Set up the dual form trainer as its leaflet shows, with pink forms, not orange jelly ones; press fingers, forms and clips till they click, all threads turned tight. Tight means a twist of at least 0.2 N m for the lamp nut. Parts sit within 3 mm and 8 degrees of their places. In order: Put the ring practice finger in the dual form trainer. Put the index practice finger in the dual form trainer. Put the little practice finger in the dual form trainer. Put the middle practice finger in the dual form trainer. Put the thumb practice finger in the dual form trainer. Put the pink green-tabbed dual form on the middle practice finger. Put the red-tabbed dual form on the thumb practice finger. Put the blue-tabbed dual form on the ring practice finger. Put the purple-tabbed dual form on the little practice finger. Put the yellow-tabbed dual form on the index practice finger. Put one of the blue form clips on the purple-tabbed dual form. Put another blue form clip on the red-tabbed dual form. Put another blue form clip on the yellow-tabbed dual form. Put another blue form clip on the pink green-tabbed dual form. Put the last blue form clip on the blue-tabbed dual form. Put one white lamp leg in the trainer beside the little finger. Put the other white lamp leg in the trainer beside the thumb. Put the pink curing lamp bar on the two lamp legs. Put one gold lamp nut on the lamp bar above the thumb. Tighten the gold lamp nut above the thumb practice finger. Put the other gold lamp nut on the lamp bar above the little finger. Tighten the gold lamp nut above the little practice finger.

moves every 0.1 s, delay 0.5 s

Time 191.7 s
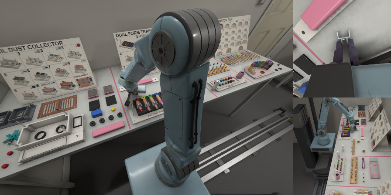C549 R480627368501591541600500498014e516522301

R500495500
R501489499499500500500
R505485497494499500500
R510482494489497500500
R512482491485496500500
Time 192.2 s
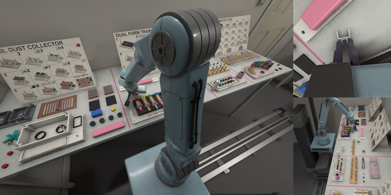C549 R480627368501591541600500498013e516522301

R514483489482495499500
R516486488479494499500
R517486487478494499500
R519486486476493498500
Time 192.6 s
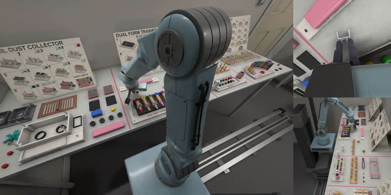C549 R481621367501593536600499499013e518521299

R522486484472492497500e507504519
R525485483470492496500e507506524
R528486482469492494500
R528487481468492493500
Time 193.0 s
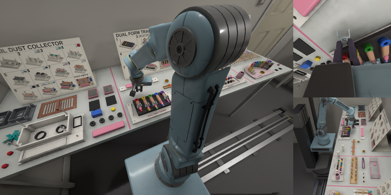C549 R488614362500600509600500507013e523520297

R529488482468491492500
R531490482467491490500
R530493483467491489500
R527500485471492490500
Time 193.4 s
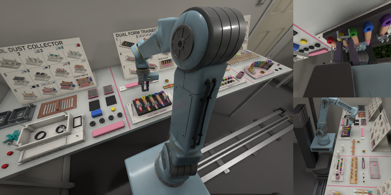C549 R497607355505595468598501518013e526522303

R522507488477493491500
R514511493486495494500
R506512497493497497500
R502507499
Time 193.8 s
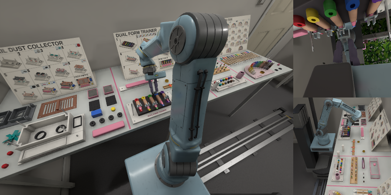C549 R510602347521568430595501530013e527526315

hold
hold
hold
hold
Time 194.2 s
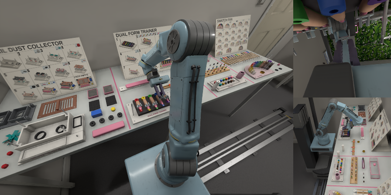C549 R518605342534543416593501538013e528531326

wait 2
R500502500
R500504499
R500506499499500501500
R500507500
R500508501500500500500
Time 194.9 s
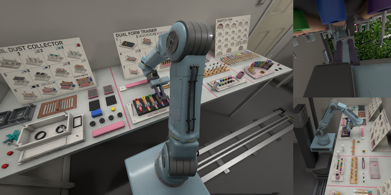C549 R518606342534542416592501538013e528532328

R500508500
R500506500
R500505500
R500505500501500501500
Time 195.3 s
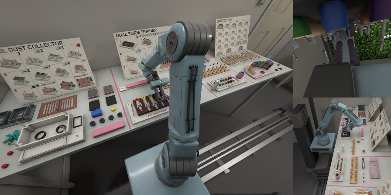C549 R518608342534541416592502538013e528533329

R500506499
R501508499502500502500
R501509498
hold
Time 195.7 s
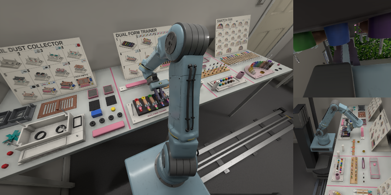C549 R518611342534541416592502538013e527534331

hold
R501508498
hold
hold
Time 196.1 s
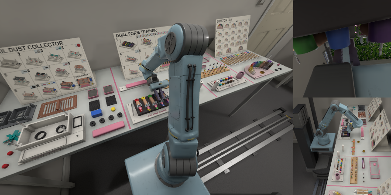C549 R518612342534542416592501538013e527534331

R501505499
R501501500500500501500
R500500500499500500500
R500498500
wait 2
R500498500499500499510
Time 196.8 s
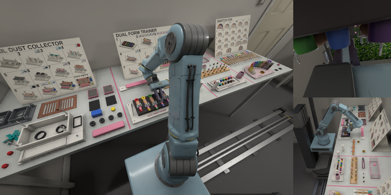C549 R518612342534542416592502538013e527534331

R500498500499500499507
hold
hold
R500500501
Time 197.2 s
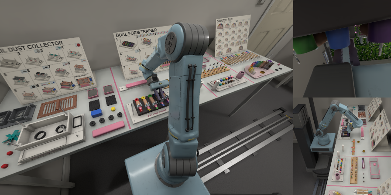C549 R518612342534542416592502538013e527534331

R498497502
R497492504501500500514
R500487508502500501500
R505484513504501502500
R517484518510502504500
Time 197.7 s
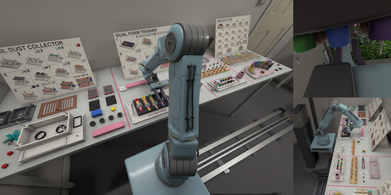C549 R518611342534541416592502538020e527534331

R531485521516504506500
R542487523521506507500
R548490524524506508500
R552491524526506508500e521488472
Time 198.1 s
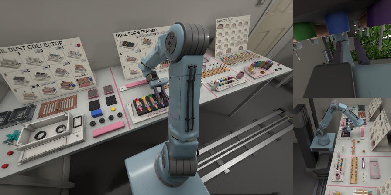C549 R517608344534543416592502538032e527534330

R552494525526506507500
R554496525527506506500
R553498525527506505500
R553500524526506505500
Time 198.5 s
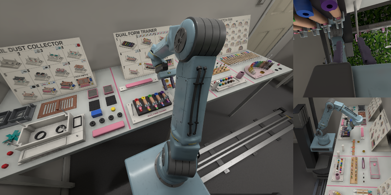C549 R529601353525563426594501533034e533529321

R550503523525506505500
R544506519522506503500
R534509515517504502500
R520512509511502501500
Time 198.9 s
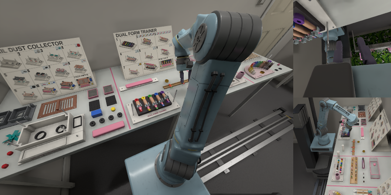C549 R552599364510588455597501524034e541525310

R509511504506501501500
R502506502
hold
R499501500
